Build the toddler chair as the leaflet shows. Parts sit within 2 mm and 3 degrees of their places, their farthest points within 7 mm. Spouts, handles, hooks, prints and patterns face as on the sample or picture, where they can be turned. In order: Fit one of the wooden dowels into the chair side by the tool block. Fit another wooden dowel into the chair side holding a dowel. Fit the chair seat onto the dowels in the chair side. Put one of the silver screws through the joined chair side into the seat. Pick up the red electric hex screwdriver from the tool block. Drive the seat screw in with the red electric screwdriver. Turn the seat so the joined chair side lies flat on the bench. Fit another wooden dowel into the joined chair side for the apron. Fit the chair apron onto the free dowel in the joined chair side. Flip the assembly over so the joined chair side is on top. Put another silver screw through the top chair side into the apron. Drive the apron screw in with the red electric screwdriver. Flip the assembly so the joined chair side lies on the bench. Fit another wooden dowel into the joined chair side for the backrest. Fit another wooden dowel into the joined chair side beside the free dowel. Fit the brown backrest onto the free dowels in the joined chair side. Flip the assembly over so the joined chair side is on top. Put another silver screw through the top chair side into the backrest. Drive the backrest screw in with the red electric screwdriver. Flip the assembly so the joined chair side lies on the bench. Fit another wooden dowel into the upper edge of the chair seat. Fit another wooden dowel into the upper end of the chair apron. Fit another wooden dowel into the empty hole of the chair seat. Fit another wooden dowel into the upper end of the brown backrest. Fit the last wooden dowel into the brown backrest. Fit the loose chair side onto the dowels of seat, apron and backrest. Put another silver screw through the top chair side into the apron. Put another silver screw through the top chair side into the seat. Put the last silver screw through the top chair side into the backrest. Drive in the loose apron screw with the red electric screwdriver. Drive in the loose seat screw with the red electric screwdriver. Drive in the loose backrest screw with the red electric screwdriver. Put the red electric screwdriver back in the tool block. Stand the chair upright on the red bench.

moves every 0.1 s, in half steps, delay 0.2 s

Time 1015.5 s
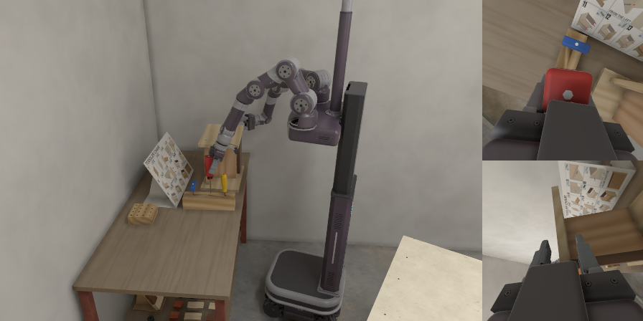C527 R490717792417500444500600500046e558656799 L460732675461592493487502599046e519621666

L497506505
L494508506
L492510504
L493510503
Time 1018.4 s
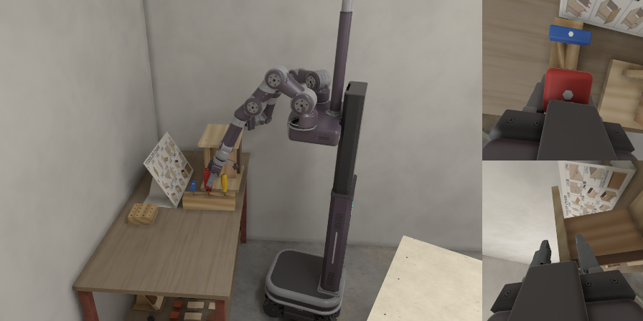C527 R490717792417500444500600500046e558656799 L457752677460591501507502600046e517641665

hold
hold
hold
L506488499
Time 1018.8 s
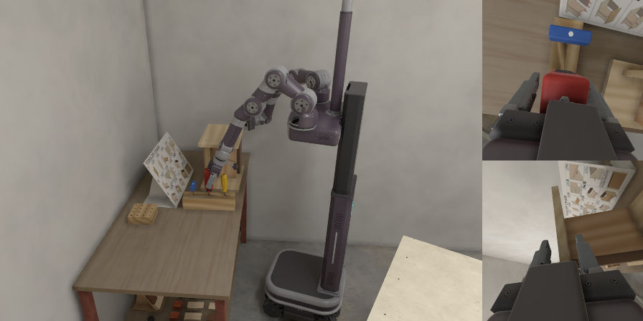C527 R490717792417500444500600500046e558656799 L457753677460592501507502600080e516641665

L511478498
L518464498
L526448498
L528432497
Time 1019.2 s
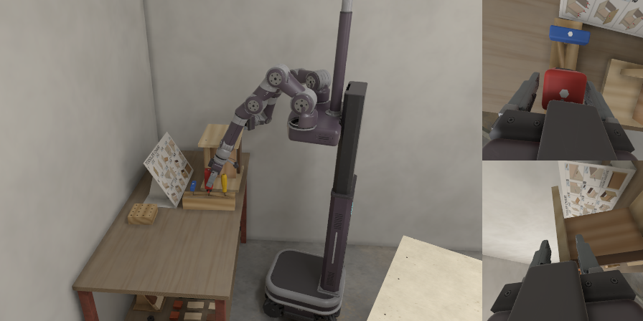C527 R490717792417500444500600500046e558656799 L459749677460591501507502600080e517639665

L529422496
L524412497
L518404498
L512394496
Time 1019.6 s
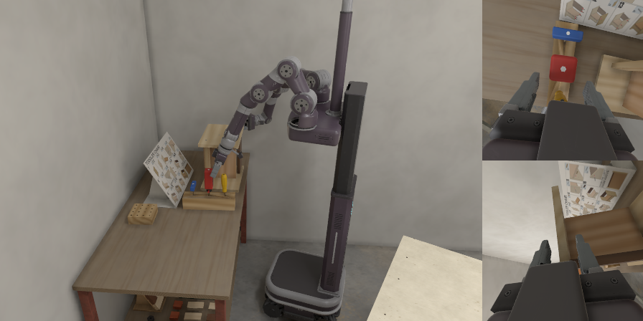C527 R491717792417500444500600500046e558656799 L463736677459591501508502600080e523625664

L506388494
L506386492499498497500
L509386487501498496500
L512390482499498494500
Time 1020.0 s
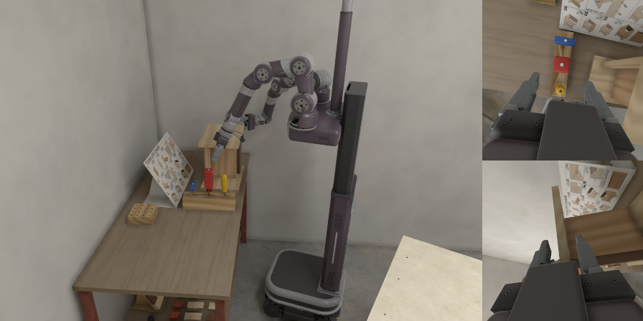C527 R491717792417500444500600500046e558656799 L466711676459591501507502600080e527603663

L517394475499498494500
L521396468500498493500
L524400461498496492500
R499496494 L533420447498496489500
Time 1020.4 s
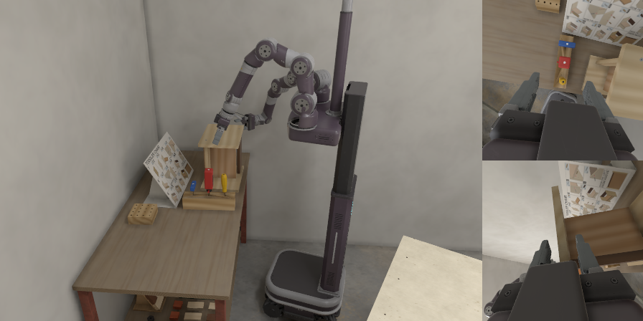C527 R490717792417500444500600500046e558656799 L469686673462593501506501600080e528578661

R494496491 L545442436500496486500
R483494486 L556464422502494482500
R473494480 L564484411502492479500
R466494472 L569496404500492478500
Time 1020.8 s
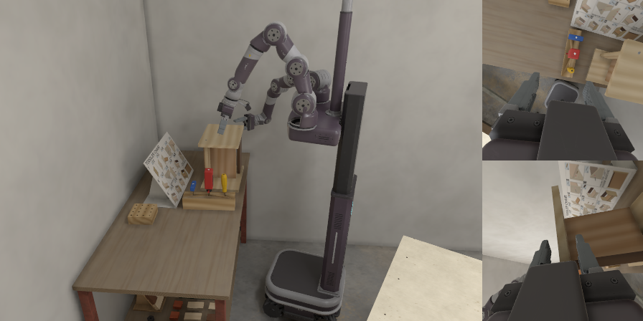C527 R489717791417500444500600500046e557656798 L477671661471596500503501600080e535561655

R459496468 L570502402499492476500
R458498470 L569510404499492476500
R461498472 L567520410498492477500
R468498476 L558532423498492482500
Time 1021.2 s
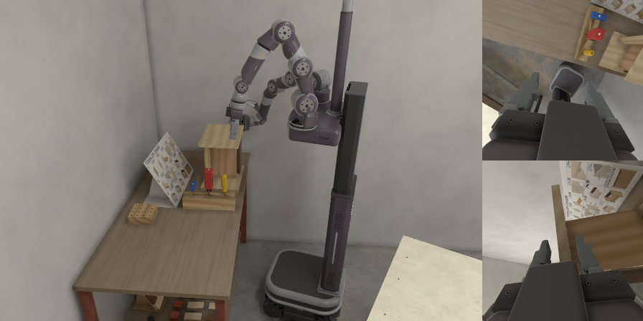C527 R482716786417500444500600500046e552656795 L490670644484599501499499600080e542558646

R476498482499500502500 L547538440500494486500
R486498488 L530534462499496490500
R494498494 L516524479
R498498499 L509512489
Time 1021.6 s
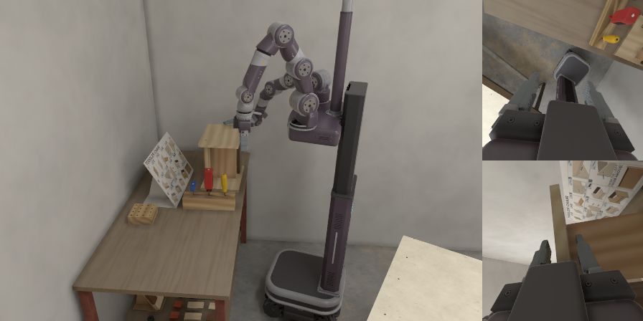C527 R474716781417500444500600500046e548657790 L501676627498600501493499600080e539560639

L507504497498500499500
hold
hold
R503498499500500500460
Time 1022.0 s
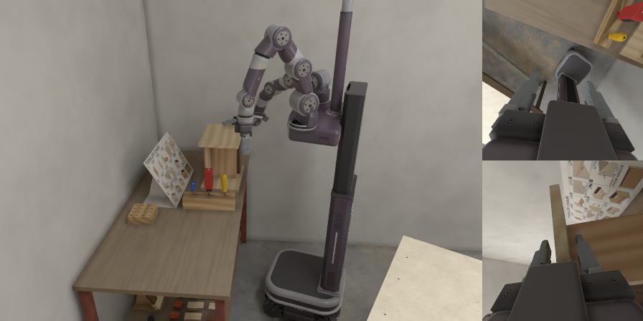C527 R473716781417500444500600500046e547657789 L504680625500600500492500600080e536562637

R503498499500500500460
R501498498500500500471
R501496498
hold
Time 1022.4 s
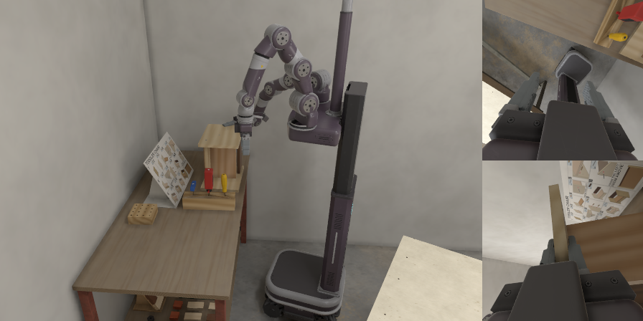C527 R473716781417500444500600500022e547657789 L503680625500600500492500600080e536562637

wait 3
R501494498
hold
R500494500
hold
hold
R501488498504500501500
R499482497507500500500
R498472499510500499500
